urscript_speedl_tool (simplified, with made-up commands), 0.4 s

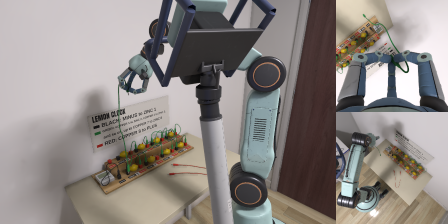R -163 169 744, -59 80 15, -76 -60 24, 8, tips 0 -11 131, 11 6 132, -11 6 133. Base. Camera 697, -1 34 94, 100 4 0

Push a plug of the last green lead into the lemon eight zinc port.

speedl(in_tool([-0.041, -0.160, 0.167, -0.01, -0.19, 0.25]), a=5)
rq_move(255)
set_thumb([0.000, 0.000, 0.000])
set_index([0.000, 0.000, 0.000])
set_middle([0.000, 0.000, 0.000])
set_base([0.000, 0.000, 0.000])
